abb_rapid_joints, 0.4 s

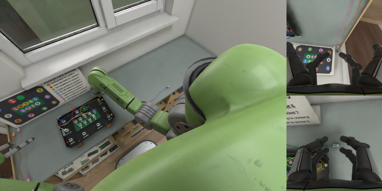R joints -16 -7 58 54 25 -96 137, 607 -65 54, 42 4 -91, -2 -100 -6, 30, tips 18 -23 146, 18 23 146, -18 23 147, -18 -23 147. L joints 39 -13 47 95 60 -127 -68, 474 437 147, 49 8 -87, -17 99 0, 126, tips 18 98 131, 18 -104 128, -18 -21 146, -18 22 146. Torso joints 640. Base. Camera 86 -38 730, 39 -29 -87, -60 -80 0
T_ROB_R: MoveAbsJ [-16.1,-6.9,57.7,53.7,24.7,-95.8,136.6], vmax, fine, tool0;
T_ROB_R: g_MoveTo 29.9;
T_ROB_R: Set_thumb [18.4,-23.0,146.5];
T_ROB_R: Set_index [18.4,22.9,146.4];
T_ROB_R: Set_middle [-18.4,22.8,146.7];
T_ROB_R: Set_ring [-18.4,-23.1,146.6];
T_ROB_L: MoveAbsJ [39.0,-13.4,47.3,94.8,59.6,-126.9,-68.0], vmax, fine, tool0;
T_ROB_L: g_MoveTo 126.1;
T_ROB_L: Set_thumb [18.4,98.3,130.6];
T_ROB_L: Set_index [18.4,-104.0,127.9];
T_ROB_L: Set_middle [-18.4,-21.3,146.5];
T_ROB_L: Set_ring [-18.4,21.7,146.2];
Set_torso [640.5];
Set_base [0.0,0.0,0.0];

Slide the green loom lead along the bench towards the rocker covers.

T_ROB_R: MoveAbsJ [-16.0,-7.0,57.1,53.7,24.4,-94.5,136.1], vmax, fine, tool0;
T_ROB_R: g_MoveTo 30.1;
T_ROB_R: Set_thumb [18.4,-23.2,146.5];
T_ROB_R: Set_index [18.4,23.2,146.5];
T_ROB_R: Set_middle [-18.4,23.5,146.7];
T_ROB_R: Set_ring [-18.4,-23.5,146.8];
T_ROB_L: Set_thumb [18.4,98.3,130.5];
T_ROB_L: Set_middle [-18.4,-21.5,146.1];
T_ROB_L: Set_ring [-18.4,21.8,146.1];
Set_base [0.0,-0.1,0.0];
